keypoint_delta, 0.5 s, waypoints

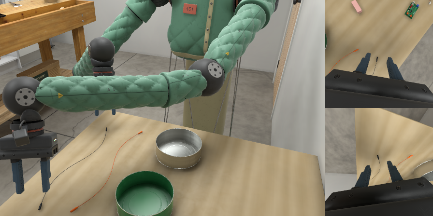R -191 482 783, 5 92 -40, 99 0 11, 46. L -291 471 432, 4 91 -42, -100 0 -9, 46. Camera 546, 1 51 86, 100 -1 0

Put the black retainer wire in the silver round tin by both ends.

R499516495525499502480499497 L499518501518499502482499498
